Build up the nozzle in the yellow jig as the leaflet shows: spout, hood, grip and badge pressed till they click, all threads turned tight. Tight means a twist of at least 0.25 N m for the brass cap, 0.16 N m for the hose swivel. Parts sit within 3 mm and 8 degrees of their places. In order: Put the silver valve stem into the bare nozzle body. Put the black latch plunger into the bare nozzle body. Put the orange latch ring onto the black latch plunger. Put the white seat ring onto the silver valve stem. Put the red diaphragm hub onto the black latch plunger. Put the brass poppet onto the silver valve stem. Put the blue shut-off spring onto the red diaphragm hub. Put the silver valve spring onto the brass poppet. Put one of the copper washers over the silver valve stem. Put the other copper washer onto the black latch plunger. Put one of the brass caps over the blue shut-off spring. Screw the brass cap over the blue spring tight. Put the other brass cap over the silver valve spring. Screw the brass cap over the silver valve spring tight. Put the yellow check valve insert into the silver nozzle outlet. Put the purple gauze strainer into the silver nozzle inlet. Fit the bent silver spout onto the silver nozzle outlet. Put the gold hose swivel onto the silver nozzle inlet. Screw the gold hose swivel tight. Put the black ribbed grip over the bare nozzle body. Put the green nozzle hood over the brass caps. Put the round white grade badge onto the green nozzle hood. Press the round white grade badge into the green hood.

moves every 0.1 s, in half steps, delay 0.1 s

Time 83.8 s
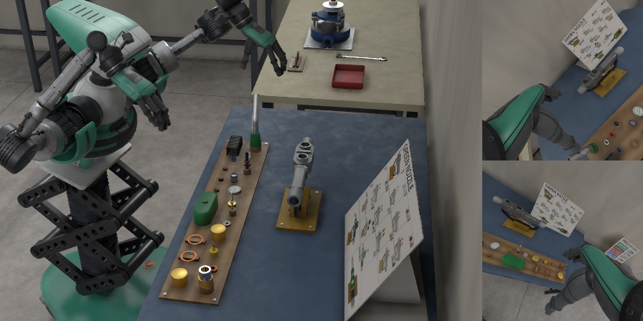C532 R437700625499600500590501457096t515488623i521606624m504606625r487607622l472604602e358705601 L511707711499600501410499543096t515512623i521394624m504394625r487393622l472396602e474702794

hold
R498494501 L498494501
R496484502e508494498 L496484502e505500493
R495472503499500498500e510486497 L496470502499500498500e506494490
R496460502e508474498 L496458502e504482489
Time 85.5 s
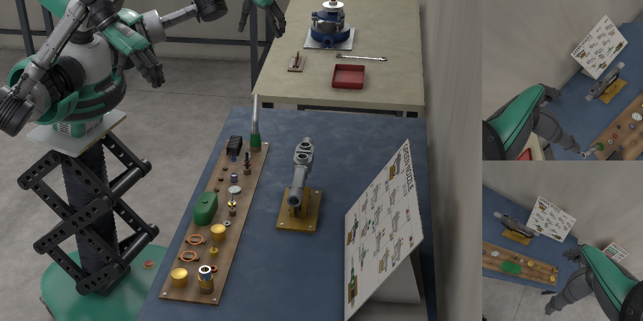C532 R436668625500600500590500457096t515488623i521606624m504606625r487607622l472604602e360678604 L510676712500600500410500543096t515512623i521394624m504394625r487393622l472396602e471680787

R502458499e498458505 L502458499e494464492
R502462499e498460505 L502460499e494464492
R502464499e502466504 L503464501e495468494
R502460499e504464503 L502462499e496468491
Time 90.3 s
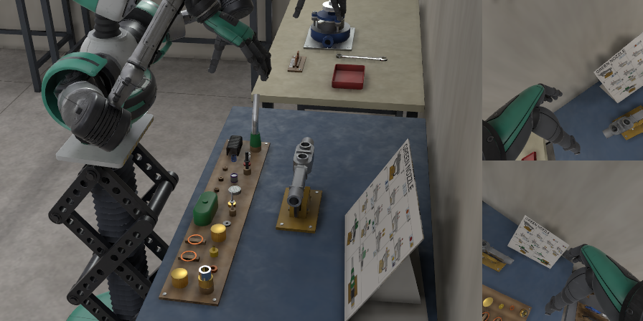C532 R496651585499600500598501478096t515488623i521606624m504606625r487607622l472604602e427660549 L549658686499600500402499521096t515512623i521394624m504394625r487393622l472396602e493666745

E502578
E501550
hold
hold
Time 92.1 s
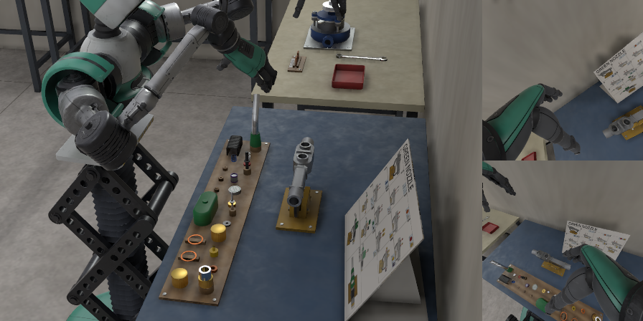C532 R499669623478572566594533495096t515488623i521606624m504606625r487607622l472604602e429673548 L549658686499600500402499521096t515512623i521394624m504394625r487393622l472396602e493666745

R492496577577518545500
R498486568578522551500
R507474554579526557500
R515466540582528560500
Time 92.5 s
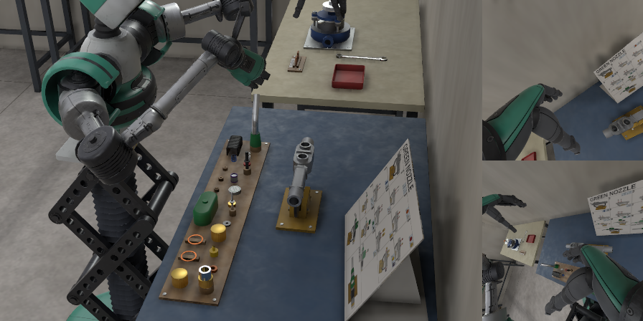C532 R497667638473527592581558507096t515488623i521606624m504606625r487607622l472604602e428680547 L549658686499600500402499521096t515512623i521394624m504394625r487393622l472396602e493666745

R527464521583532566500
R538464504582532571500
R550468485581534575500
R559476469582536579500
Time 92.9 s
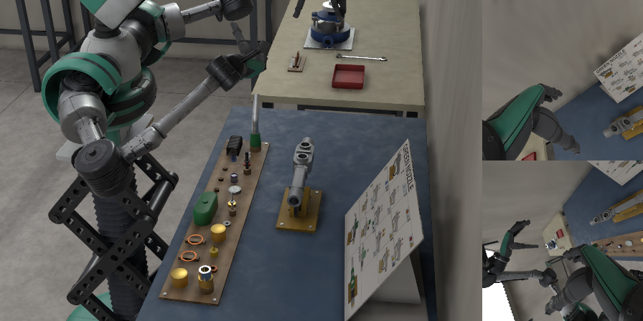C532 R505656643502456590549579537096t515488623i521606624m504606625r487607622l472604602e424688546 L549658686499600500402499521096t515512623i521394624m504394625r487393622l472396602e493666745

R564492454580536581500
R566506443579536582500
R564524435579536583500
R557540433577536584500
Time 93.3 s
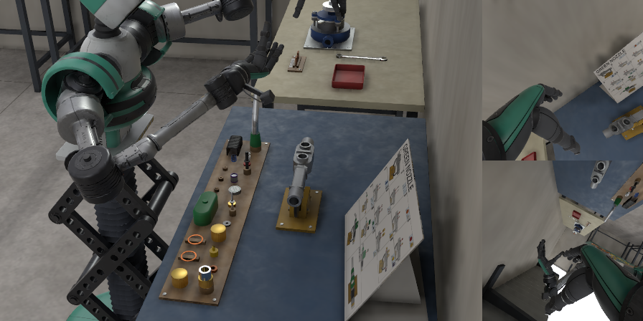C532 R520654632556433548519567572096t515488623i521606624m504606625r487607622l472604602e420688545 L549658686499600500402499521096t515512623i521394624m504394625r487393622l472396602e493666745

R549558430575536584500
R537568431573534583500
R521582436571534583500e478454494
R508592443569534584500e481466496
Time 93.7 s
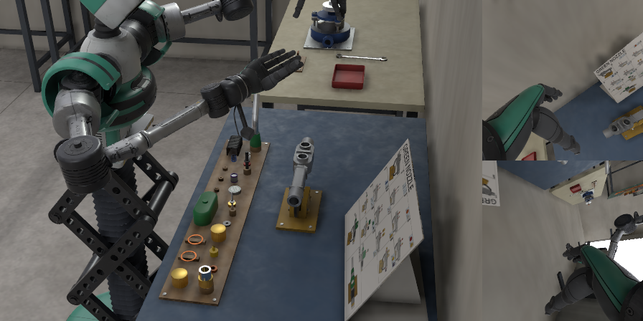C532 R531668616594467499511529595096t515488623i521606624m504606625r487607622l472604602e415678543 L549658686499600500402499521096t515512623i521394624m504394625r487393622l472396602e493666745

R491600457564532582500e483474495
R475596468562530581500e483478497 Le502500500
R459594480558528580500
R447584491553526577500
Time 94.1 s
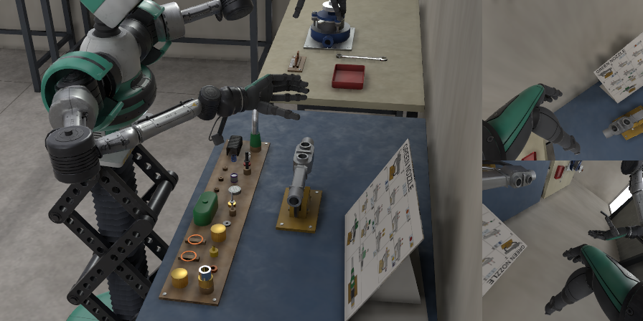C532 R529688607595522477524498597096t515488623i521606624m504606625r487607622l472604602e412675543 L549659686499600500402499521096t515512623i521394624m504394625r487393622l472396602e493666746

R434580500548524574500
R426568507544522572500
R419556511539520569500
R415546514534520566500
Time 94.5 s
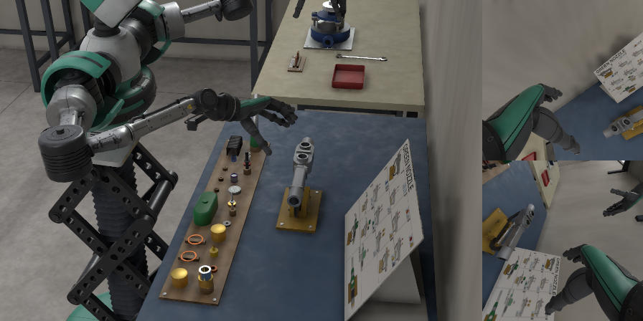C532 R515706606564574479547484587096t515488623i521606624m504606625r487607622l472604602e408674542 L549658686499600500402499521096t515512623i521394624m504394625r487393622l472396602e493666746

R412536519530516563500
R412528519525514560500
R416520518522512555500
R423512514516508548500
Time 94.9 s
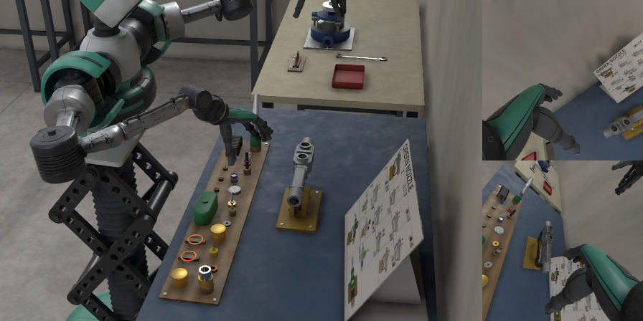C532 R493716610518598494564493576096t515488623i521606624m504606625r487607622l472604602e404674542 L549658686499600500402499521096t515512623i521394624m504394625r487393622l472396602e493666746

R451504510511504530500
hold
hold
hold
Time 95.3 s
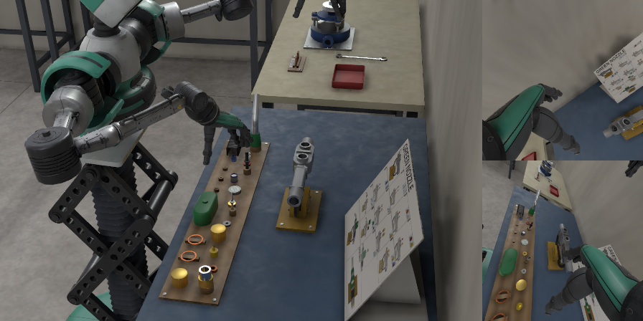C532 R484717612500600500567500574096t515488623i521606624m504606625r487607622l472604602e403674542 L549658686499600500402499521096t515512623i521394624m504394625r487393622l472396602e493666746

hold
hold
Ri499500500m500493500r500499500
Ri497500500m500467494r500480501l501492504
Ri495500500m501444473r501448487l503463506
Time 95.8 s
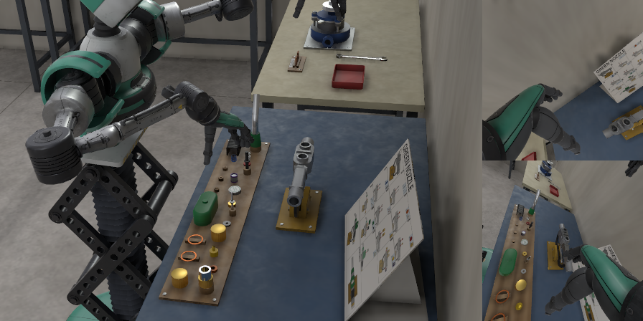C532 R484717612500600500567500574096t515488623i521606624m504602625r487606622l472604602e403674542 L549658686499600500402499521096t515512623i521394624m504394625r487393622l472396602e493666746

Ri495500500m502448456r502436457l507439486
Rm502470460r502456447l507444457
Rm501491477r502484459l505472452
Rm501498492r501498485l501496470
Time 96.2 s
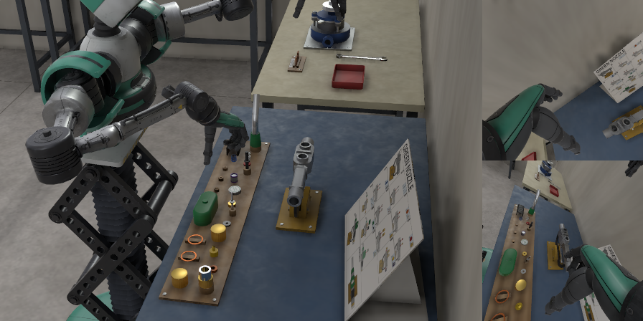C532 R484717612500600500567500574072t515488623i515605624m506544582r489540577l480539579e403674542 L549658686499600500402499521096t515512623i521394624m504394625r487393622l472396602e493666746

Rm500499494r500500498l500501493
Rm500500496r500500498l500500498
R500506502t500504501i500490502m500500497r500501497l500500498
R501520512t500510502i500485502
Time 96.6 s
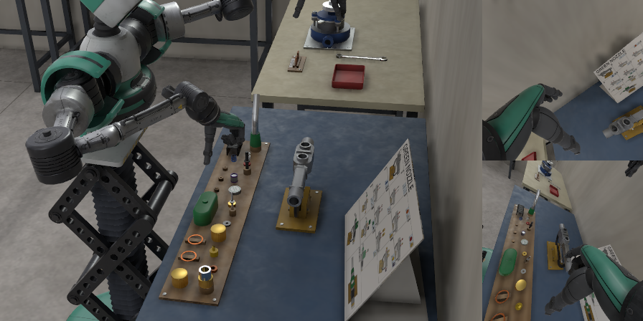C532 R484717612500600500567500574072t515488623i515605624m506543575r490540569l479539562e403674542 L549658686499600500402499521096t515512623i521394624m504394625r487393622l472396602e493666746

R501540524t500511501i500484501
R505560536500502500500t500513500i500488500r500500499
R508576545t500510500i500489500
R508588556500502500500t500511500i500488500
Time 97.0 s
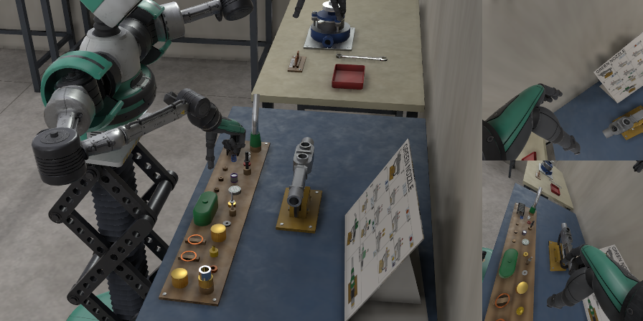C532 R485724616500600500567500574051t515500625i515588625m506543574r490540567l479539559e406675542 L549658686499600500402499521096t515512623i521394624m504394625r487393622l472396602e493666746

R507592562502502498500t500513500i500488500
R507588562502504498500t500511500i500488500
R504582558501506496500t500510500i500489500e561526518
R503572553503506495500t500509500i500494500e553528519
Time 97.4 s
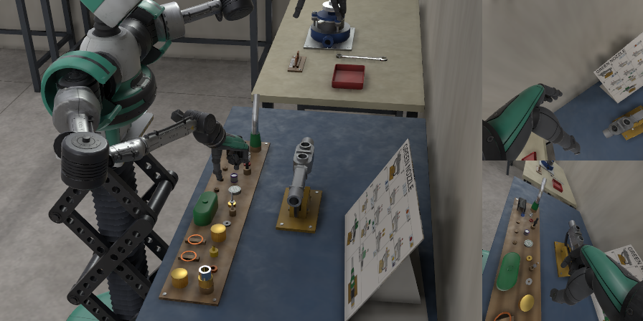C532 R486745630500600501569499573028t515515625i515572626m506543574r490540566l479539559e422681545 L549658686499600500402499521096t515512623i521394624m504394625r487393622l472396602e493666746

R504562548503506495500t500509500i500496500e547530519
R502554540504508497500t500501499i500496499
R501548535504508497500t501513497i502484496m500500498r500500498l500500499
R501540524503508495500t500503500i500499500m499500500r499500500l500500501
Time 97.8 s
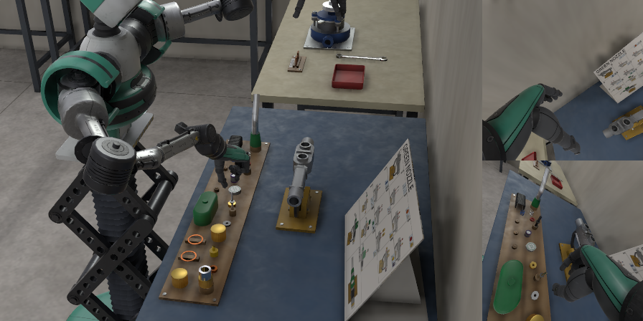C532 R487756638502600502572497570017t515523624i515567626m506543574r490540566l479539559e429686548 L549658686499600500402499521096t515512623i521394624m504394625r487393622l472396602e493666745

R499534516503508495500m500500501r500500501l500500501
R498526509t500502500i500502500m500500501r500500501l501500500
R498518502t499500500i499504500
R500508500500502498500
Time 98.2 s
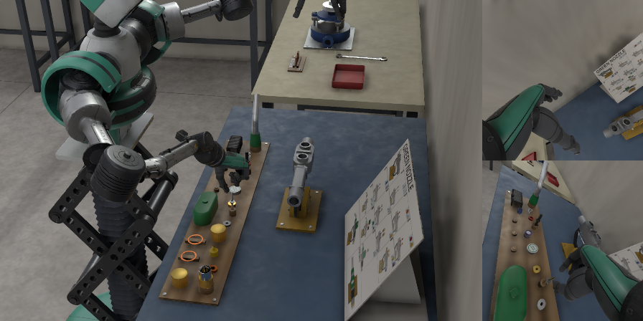C532 R487764643504600504575494566012t515527624i516564625m506543575r490540566l479539560e432692551 L549658686499600500402499521096t515512623i521394624m504394625r487393622l472396602e493666745

Ri499504501
hold
hold
hold
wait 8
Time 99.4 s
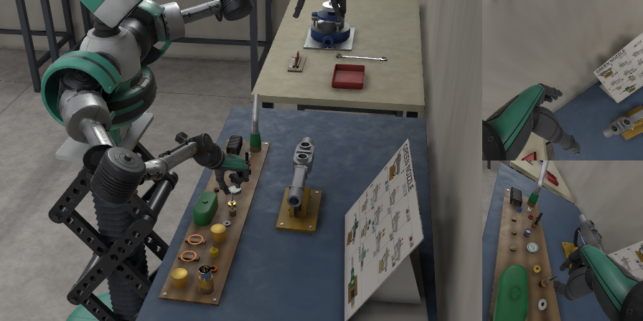C532 R487765642505600504576493565012t515528624i515566625m506543574r490540566l479539559e431693551 L549658686499600500402499521096t515512623i521394624m504394625r487393622l472396602e493666745

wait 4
R498506500502498502500
R498512500
R498516500502498502500
R498514500
R500512500
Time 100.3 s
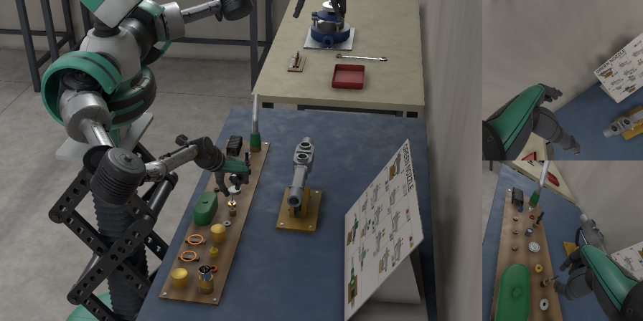C532 R487767643504600505575493566012t515528624i515566625m506543574r490540566l479539559e431694551 L549658686499600500402499521096t515512623i521394624m504394625r487393622l472396602e493666745

R500510500
hold
hold
hold
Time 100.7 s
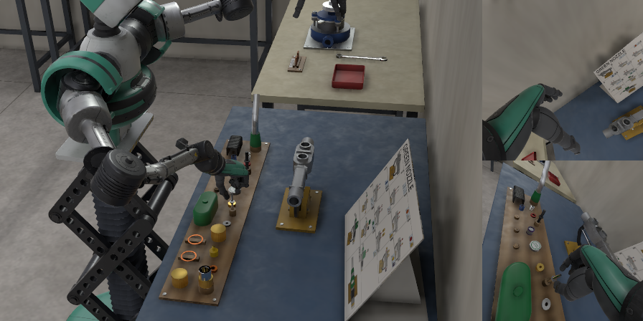C532 R487769643504600506575493566012t515528624i515566625m506543574r490540566l479539559e431695551 L549658686499600500402499521096t515512623i521394624m504394625r487393622l472396602e493666745

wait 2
Li499500500m500507500r500502500
Li497500500m500533494r500520501l501508504
Li495500500m501556473r501552487l503537506
Li495500500m502552456r502563458l507561486
Lm502530460r502544447l506556457
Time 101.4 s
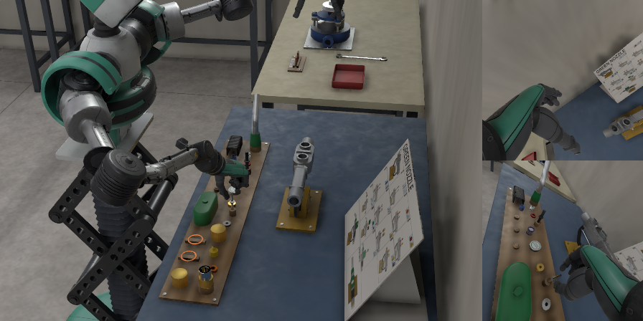C532 R487769643504600506575493566012t515528624i515566625m506543574r490540566l479539559e431695551 L549658686499600500402499521086t515512623i518394624m504427619r488416622l473407607e493666745

Lm501509477r502516459l505528452
Lm501503491r501502485l501504470
Lm500500494r500500498l500499493
Lm500500496r500500498l500500498
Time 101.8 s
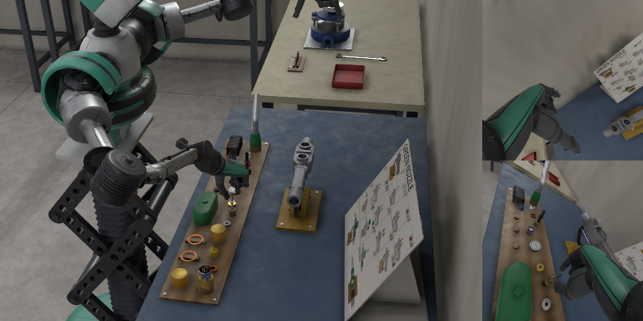C532 R487769643504600506575493566012t515528624i515566625m506543574r490540566l479539559e431695551 L549658686499600500402499521071t515512623i515395624m506457578r490460570l479461561e493666745

Rt500503500i500497500 L498504500500498500500t500496501i500509502r500499496l500500498
Rt500504500i500496500 L490518502500496500500t500491502i500515502e494504520
Ri500496500 L480538504500492498500t500489501i500516501e489510535
Rt500503500i500495500 L471556506500486498500t500487500i500512500e488524539
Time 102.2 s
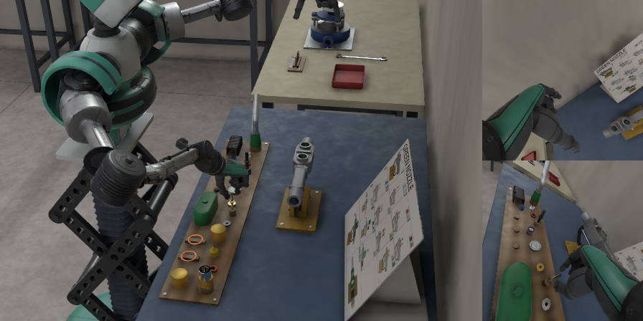C532 R487769643504600506575493566009t515530624i515564625m506543574r490540566l479539559e431695551 L548660686499600500402499520064t515508624i515403625m506457575r490460566l479461560e492667747

Rt500503500i500495500 L461574508500484498500t500489500i500511500e488538539
Ri500495500 L453590510500482500500t500489500i500512500e483544545
Rt500503500i501495500 L449604511500480500500t500487500i500512500
Rt500503500i501495500 L445606512500480498500t500489500i500512500
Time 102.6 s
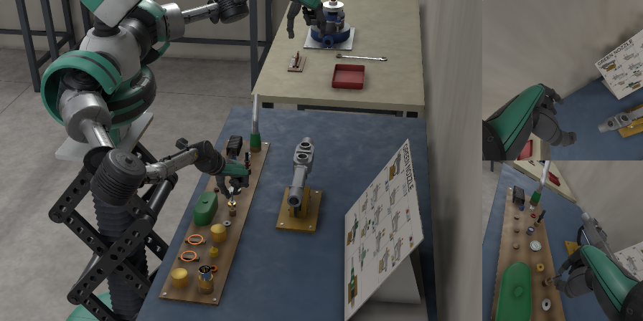C532 R487769643504600506575493566003t515533624i516558626m506543574r490540566l479539559e431695551 L541675688501600500400501509041t515494625i515419626m506457575r490459566l479461559e489674756

Rt500503500i501495500 L445610512502482498500t500490500i500511500
Rt500503501i500495500 L445610510502482500500t500491500i500505500
Rt500500501i500498499 L445610510500482500500t500491500i500505500
Rt501505498i501494497m500500499r500500499 L445610510500482500500t500501500
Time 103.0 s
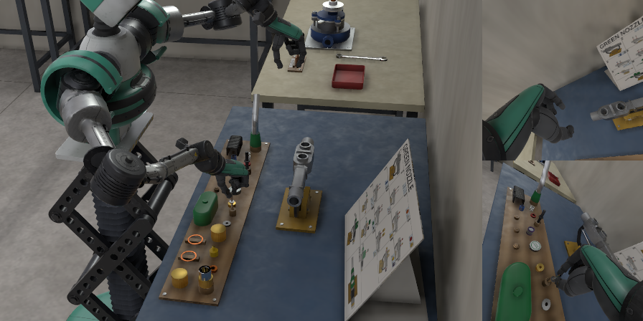C532 R487769643504600506575493566000t515535624i516554626m506543574r490540566l479539559e431695551 L529697691503600501400503495022t515481625i515431626m506457574r490459566l479461559e484684765

R500498500t501511496i502490496m500500497r500500497l500500498 L447610509500482500500t500497499i500508498m500500499r500500499l500500499e475532526
R500488500t501515494i502487495 L449610509500482500500t500497500i500501500m500499500r500501500l501500500
R500476500m500500497r500500497l501500497 L449610509502484498500t500496499i500502499m500499500
R500464500t502510496i502490496m500500497r500500497 L449606509502484498500t501492499i501505499m500500498r500500499l500500499
